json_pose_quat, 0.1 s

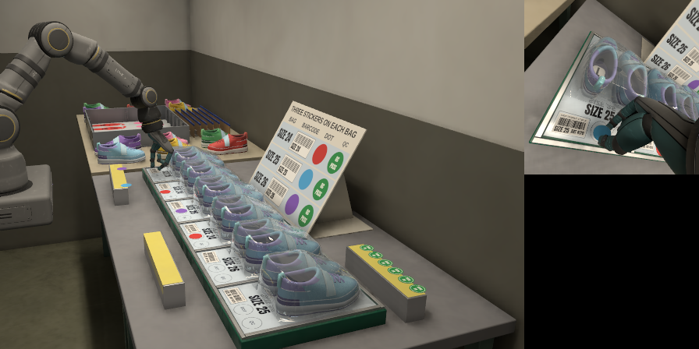R 482 186 34, -35 19 -92, 81 -43 -39, 3, tips 13 28 105, 13 50 106, 5 36 63. Base. Camera 221 -1393 505, 35 89 -30, 93 -36 1
{"arm": {"position": [0.482, 0.186, 0.034], "rotation": [0.173, -0.839, -0.505, 0.102], "gripper": 0.003, "thumb": [0.013, 0.028, 0.105], "index": [0.013, 0.050, 0.106], "middle": [0.005, 0.036, 0.063]}, "base": [0.000, 0.000, 0.000]}

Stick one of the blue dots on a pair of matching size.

{"arm": {"position": [0.483, 0.186, 0.022], "rotation": [0.090, -0.852, -0.512, 0.056], "thumb": [0.013, 0.027, 0.105]}}
